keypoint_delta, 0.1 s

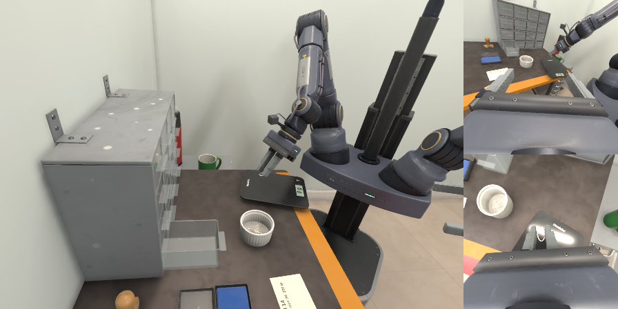R 134 408 622, -48 83 -27, -48 0 88, 17. L 453 290 360, -87 21 45, 43 -13 89, 110. Camera 1256, 4 50 87, 100 -8 0

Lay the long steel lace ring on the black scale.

R516521528499502504503502496 L500500500500500500500500500
